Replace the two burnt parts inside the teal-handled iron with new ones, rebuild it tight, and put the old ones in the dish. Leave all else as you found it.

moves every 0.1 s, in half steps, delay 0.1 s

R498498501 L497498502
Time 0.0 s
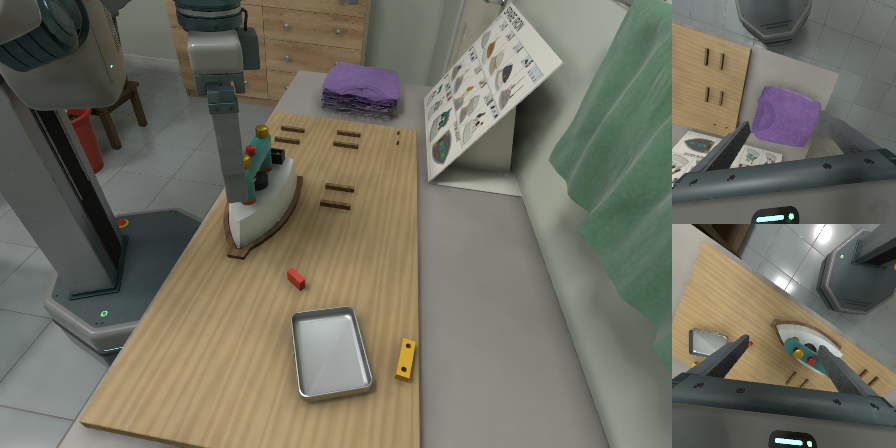C542 R465572355500600500472500596128e389486321 L502549503500600500472500596128e433497551

R498498504
R497498507 B499498500
R497498511 B498496500
R500498514 L497498499 B497493500
R500498519 B497492500
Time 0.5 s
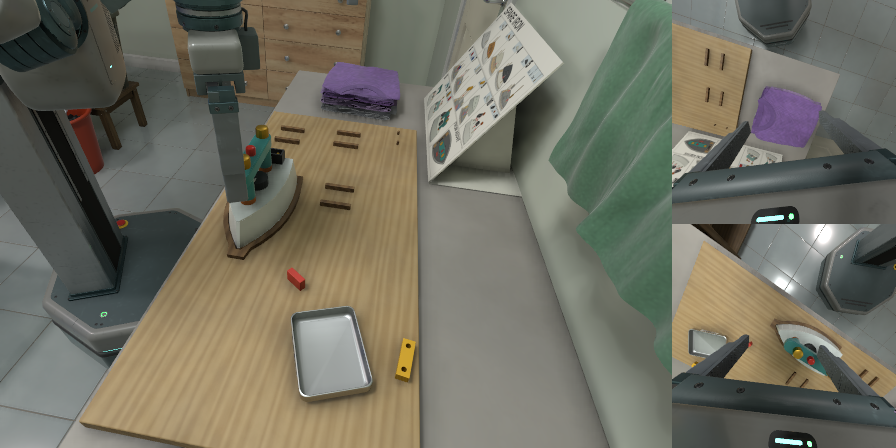C542 R465572355500600500472500596128e389486320 L502549501500600500472500596128e433497549

R502498527 B496490500
R501498532 B495489500
R502498537 B494487500
R503496538 B494486500
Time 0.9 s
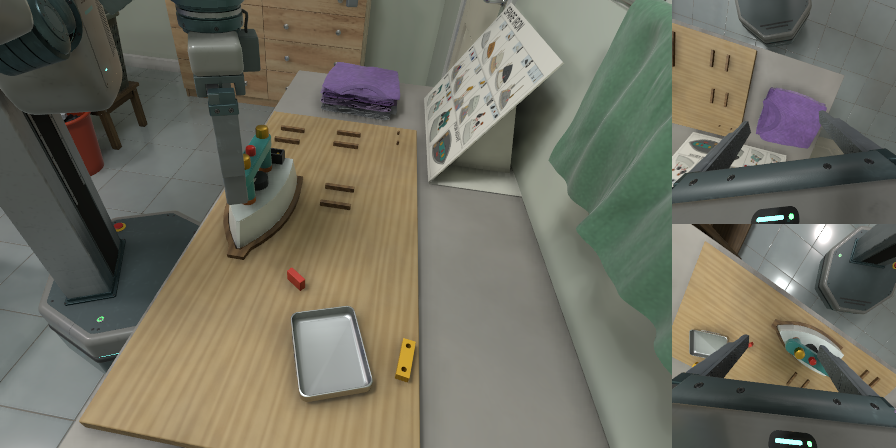C542 R465572354500600500472500596128e391484316 L502549496500600500472500596128e433497544

R504496540 B493485500
R505498542 B493485500
R503498543 B493485500
R501498544 B494485500
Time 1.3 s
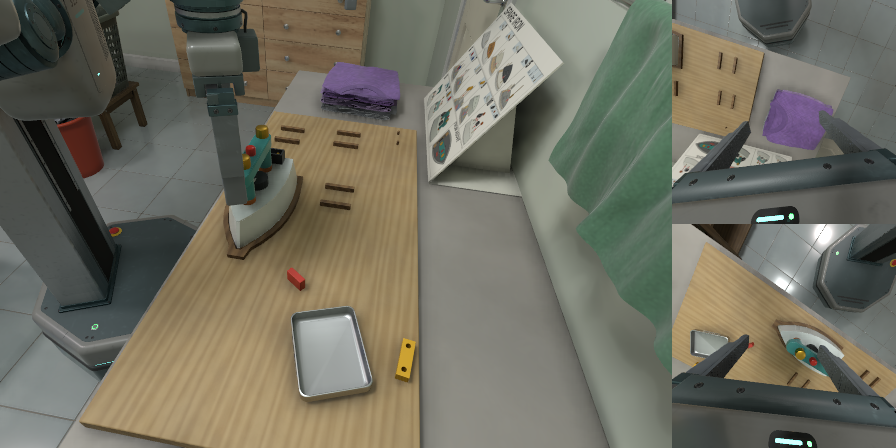C542 R465572354500600500472500596128e394482312 L501549490500600500472500596128e432497537

R502498546 B493485500
R503498543 B494485500
R503498538 B494486500
R502496537 B495488500
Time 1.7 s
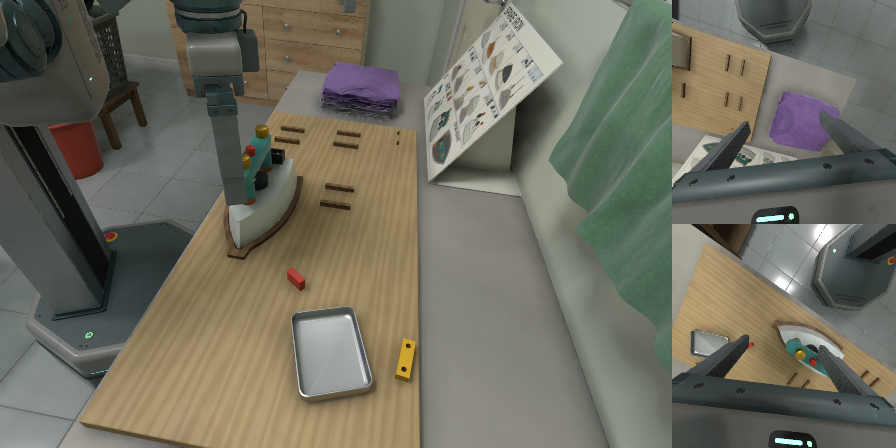C542 R465572354500600500472500596128e397480308 L500549483500600500472500596128e431497531

R502498534 B495490500
R500496531e519486519 B496491500
R500498523 B497492500
R502498518 B497494500
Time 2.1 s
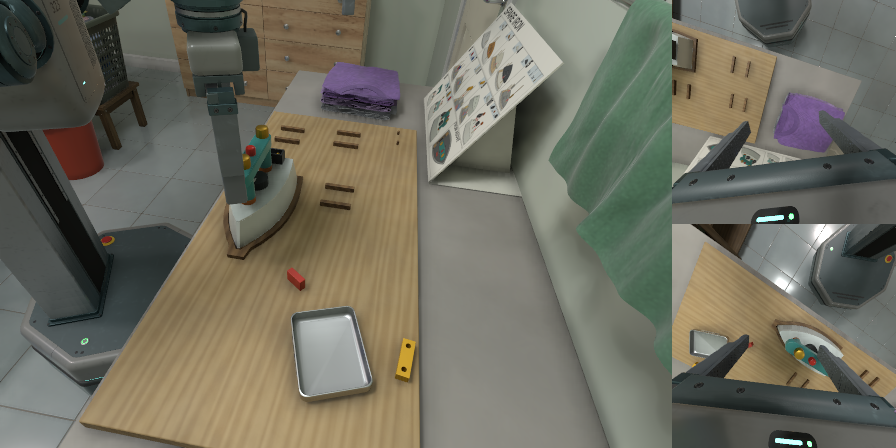C542 R465572354500600500472500596128e400478307 L499549479500600500472500596128e430497527

R500498512
hold
hold
hold
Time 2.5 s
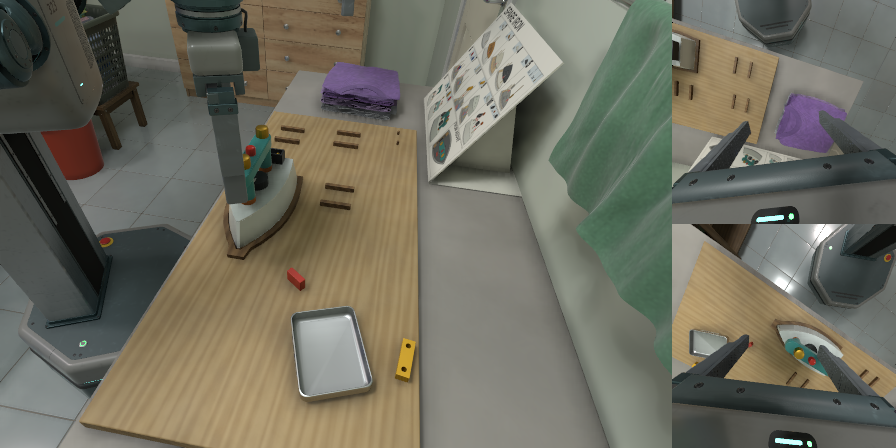C542 R465572355500600500472500596128e400477307 L499549478500600500472500596128e430497526

hold
hold
R497472502500508500500
R499450506500520500500e492492505
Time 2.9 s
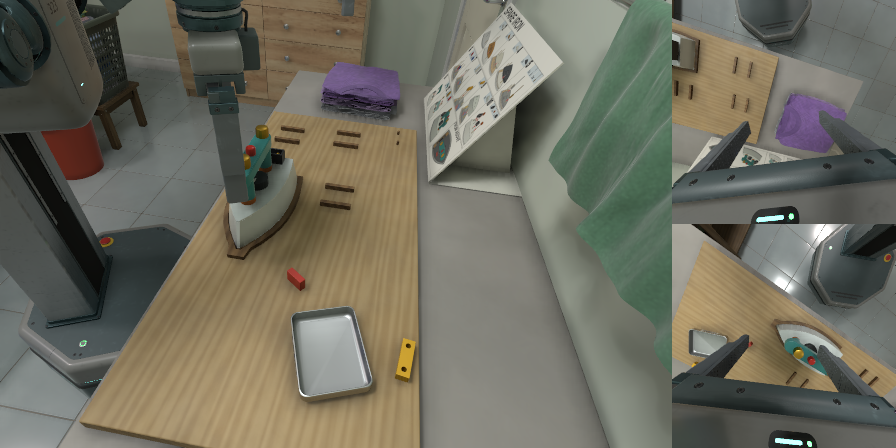C542 R465572355500600500473500596128e400477307 L499549478500600500472500596128e430497526

R500442512499554498500e489480516
R499452517499588498460e491460539
R500472519500614500460
R501486521500624500460e503446557
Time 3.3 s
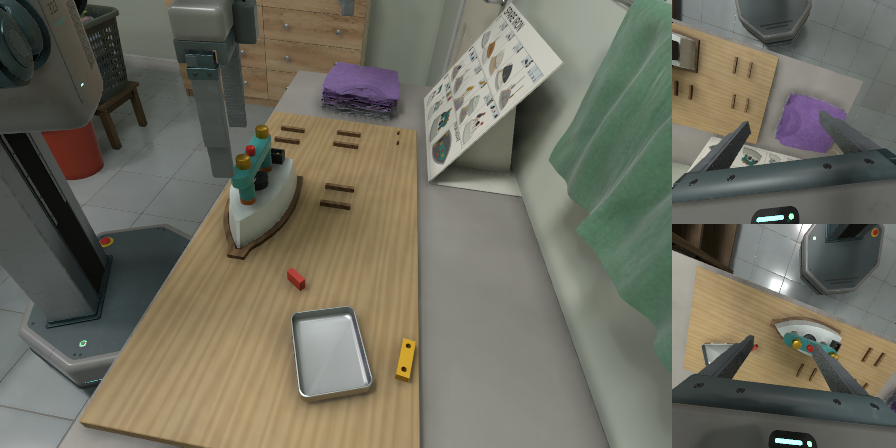C542 R465564357500600500510500599088e397472311 L499549478500600500472500596128e430497526

R501498521500628500460e510464543
R502506522500628500463e518484524
R500512523500628500500e519488523
R499518522500628500500e523494519
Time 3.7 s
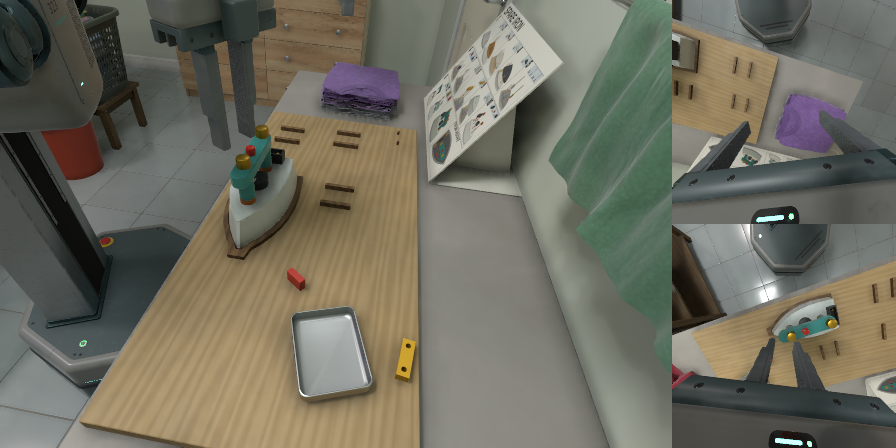C542 R466565360500600500572500570033e398467317 L499549478500600500472500596128e430497526

R499520522500622500500e525500510
R500524519501604497500e527512495
R500522514502578499500e527520486
R500516507502546499500e520518487
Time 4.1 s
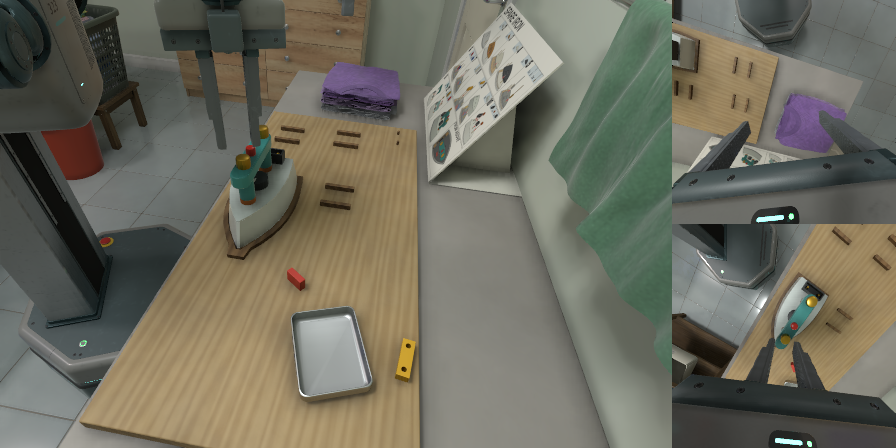C542 R466568363500600500598500518033e402467318 L499549478500600500472500596128e430497526

R498506504500522500500e515512493
L497498502
hold
hold
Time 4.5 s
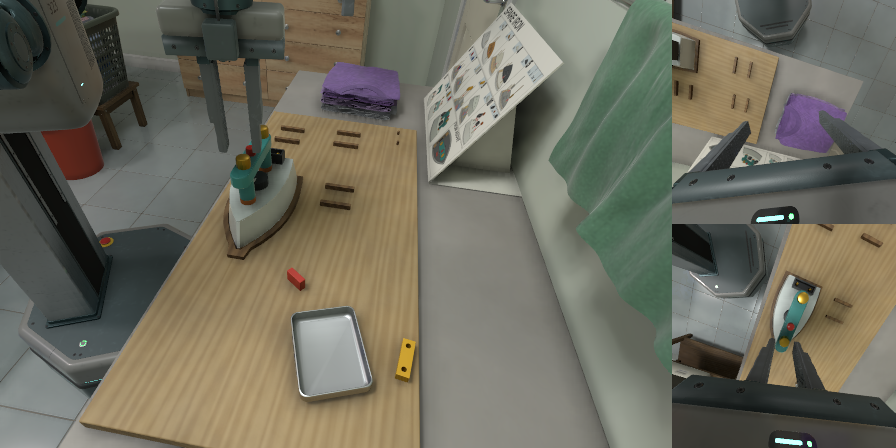C542 R466569363500600500600500508033e403469317 L499549478500600500472500596128e430497526

R498492501500528500500e507512489
R499488503500556500500e509524476
R498488504502586499500e512528474
R498496504500596500500e508508495
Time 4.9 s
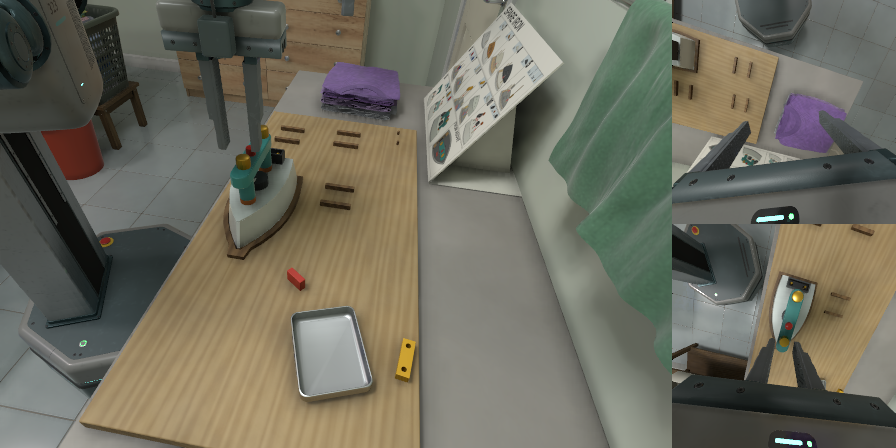C542 R466568363500600500598500479033e403471314 L499549478500600500472500596128e430497526

R497514502500580500500
R498528504500554500500
R498534504
R498530501
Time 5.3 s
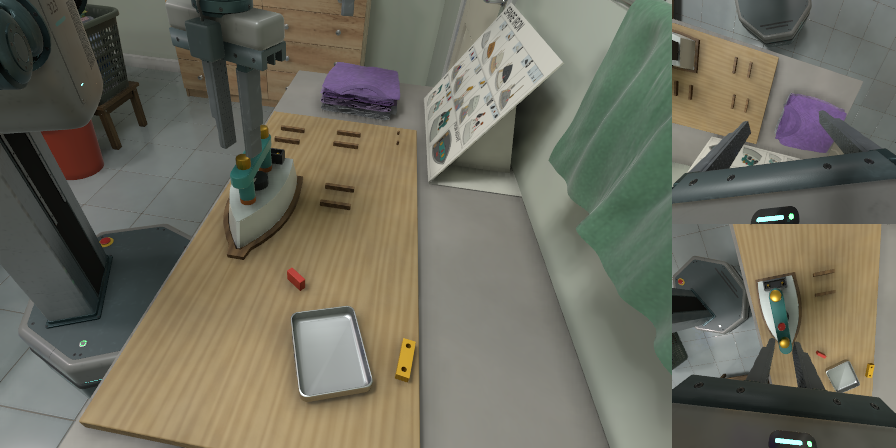C542 R466572364500600500587500451033e404470316 L499549479500600500472500596128e430497526

R498524501
R496518500499500498467
R497512502
hold
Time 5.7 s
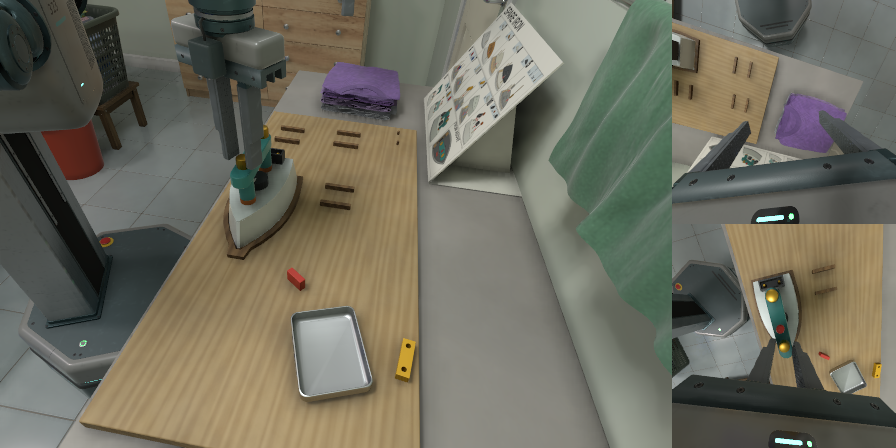C542 R467575364500600500587500450019e406471316 L499549478500600500472500596128e430497526

hold
R497504502500492500500
R497504502501456502500
R497504502501414502500
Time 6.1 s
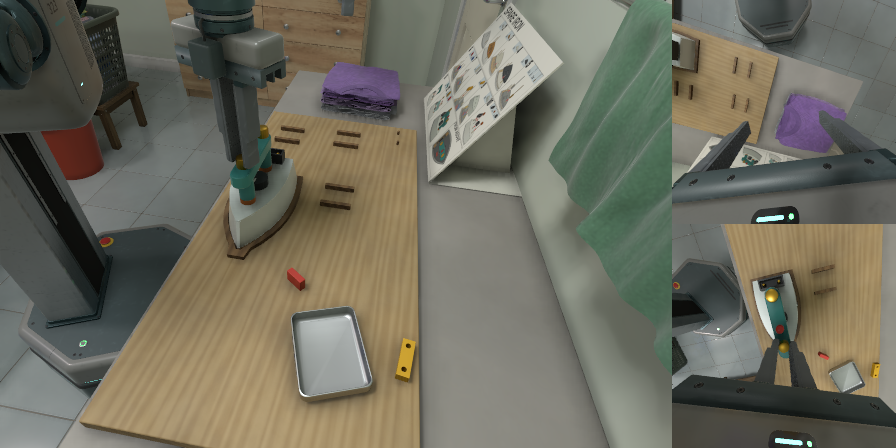C542 R467575364501600500589499454019e406471315 L499549478500600500472500596128e430497526

R497504502501378502500
R497504502501360502500
R497504502501354502500
R497504502501354502500
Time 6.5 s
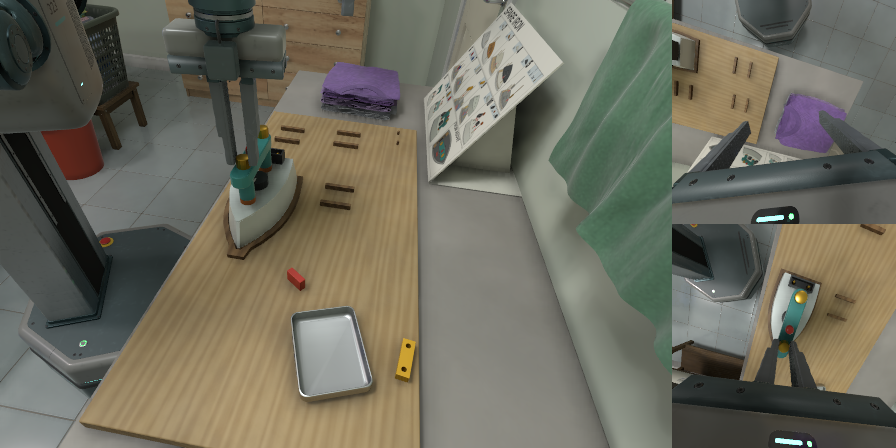C542 R466575364500600499598500521019e409482307 L499549478500600500472500596128e430497526

R497504502500354500500
R497504502500352500500
R497504502500352500500
R497504502501352502500
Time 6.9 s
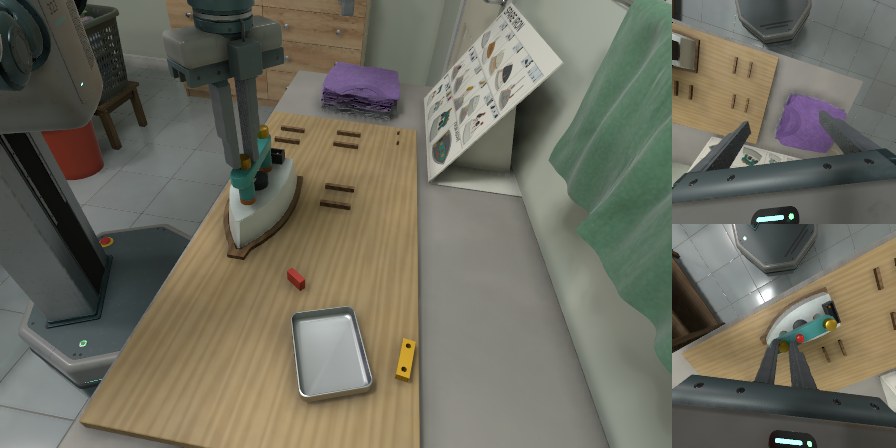C542 R466575364501600499554500584019e412492300 L499549478500600500472500596128e430497526

R498504504501352502500
R498504504501352502500e524556478
R498504504500352500500
R498504504500354500500
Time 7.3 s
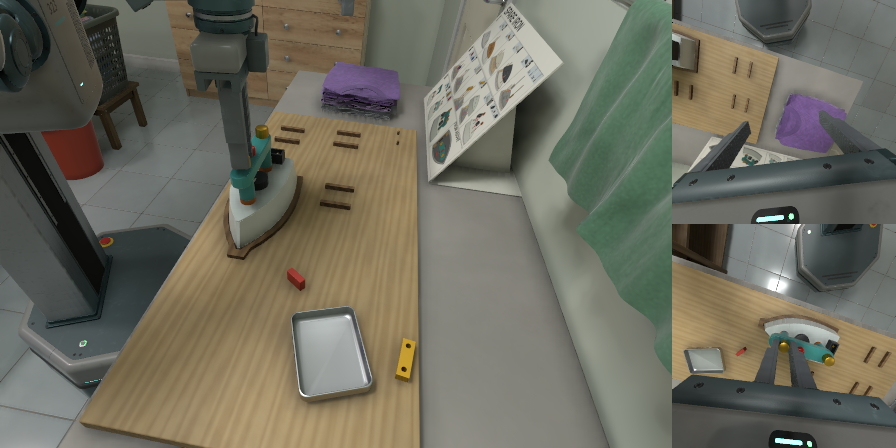C542 R466575363500600500478500598019e415500296 L499549478500600500472500596128e430497526

R498504504500354500500
R498504504500352500500e519542488
R498504504500352500500
R498502504501352502500
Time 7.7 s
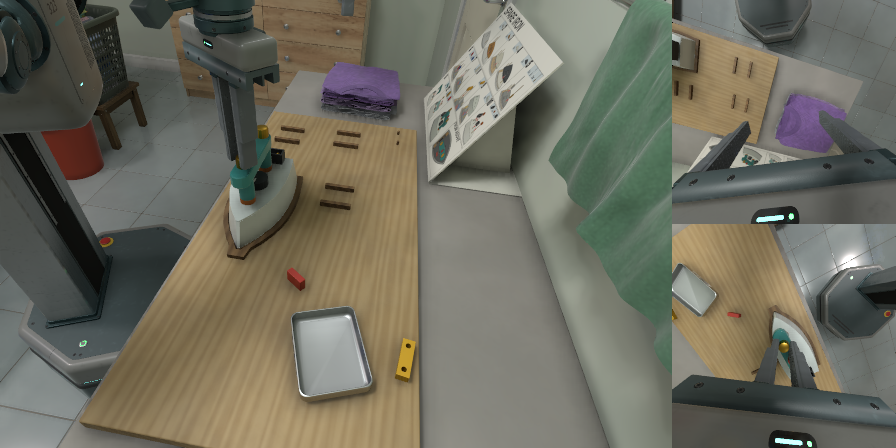C542 R466575363500600499415501553019e417506295 L499549478500600500472500596128e430497526

R498504504501352502500
R498504504501352502500
R496502505503352501500e512532493
R496502505503360501500
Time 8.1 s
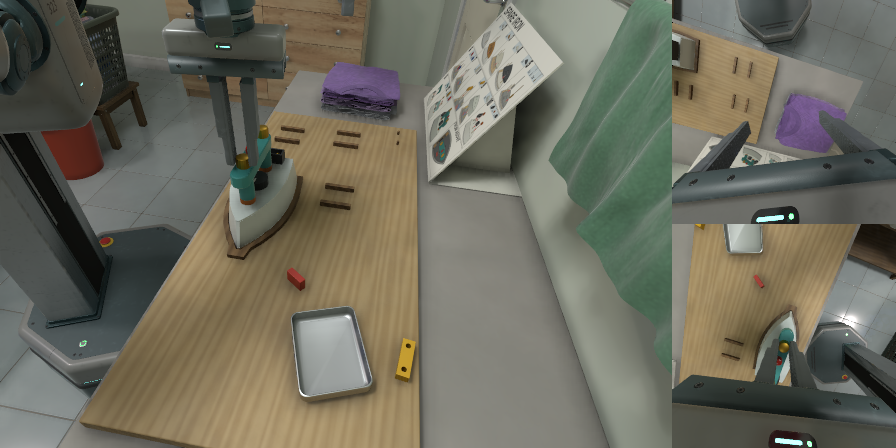C542 R467575363500600499405500468019e419509294 L499549478500600500472500596128e430497526

R496502505501396502500
hold
R496504505500474500500
hold
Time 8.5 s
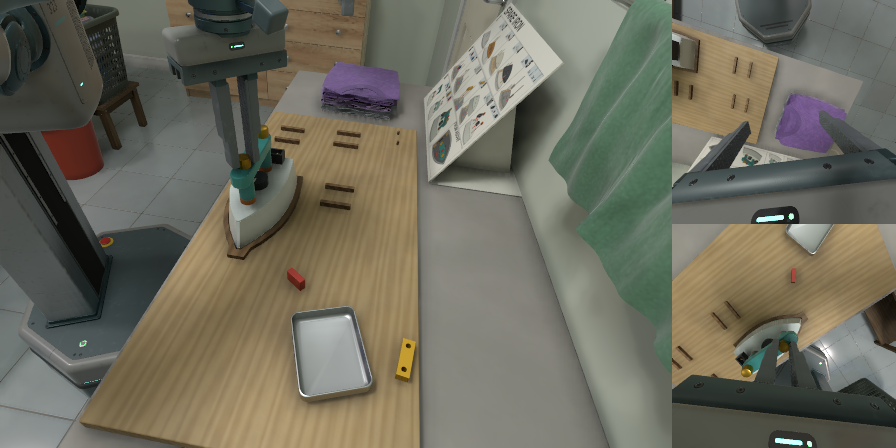C542 R467575363501600499422500438019e420512293 L499549478500600500472500596128e430497526

hold
hold
R496504505503500501511
hold
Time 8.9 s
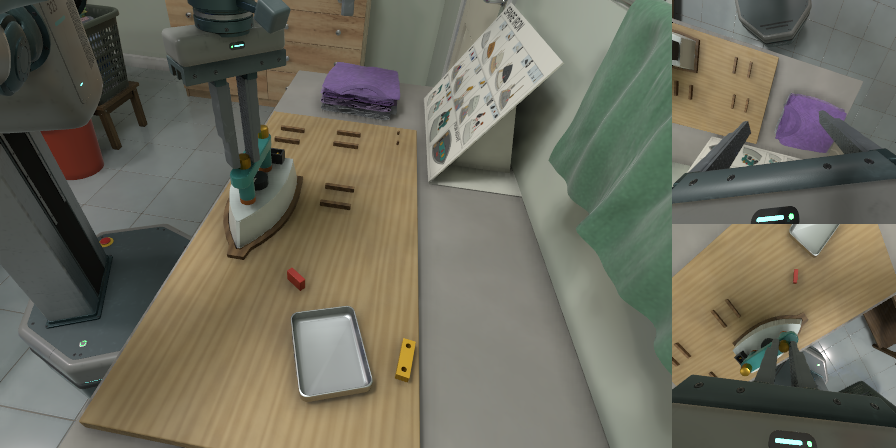C542 R467575363501600499422500437021e420512293 L499549478500600500472500596128e430497526

hold
hold
R497490499500508500500
R497478499500522500500
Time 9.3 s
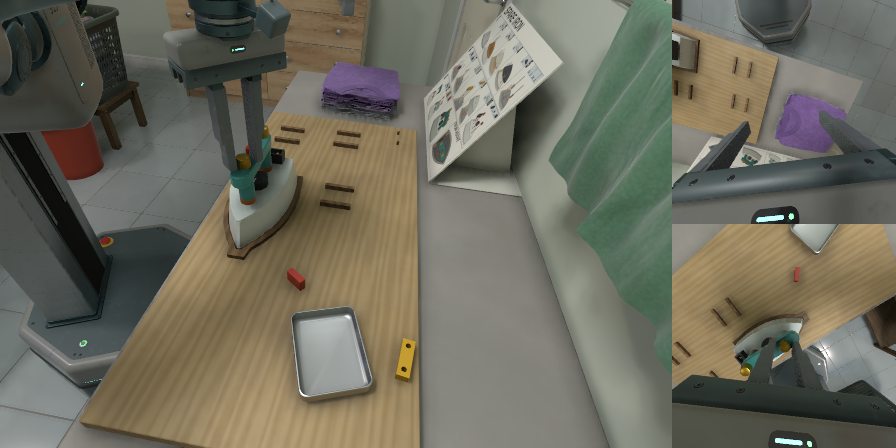C542 R466576364500600500422500437030e419512293 L499549478500600500472500596128e430497526

R498474501500552500500
R497478502500588500500e497480507
R497488502500620500500e495480508
R497494502500638500500e495478508
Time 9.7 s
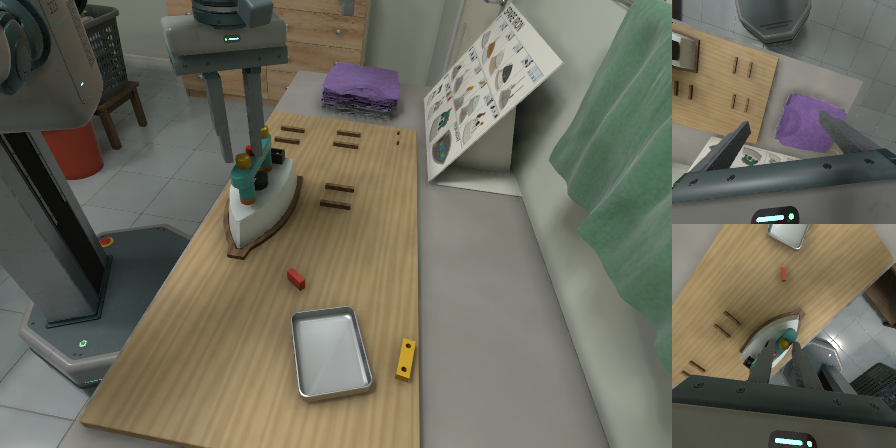C542 R466573364500600500404500471030e418510293 L499549478500600500472500596128e430497526

R498498501500644500500
R498498501500646500500
R497498499500646500500
R496498500500648500500e489466512
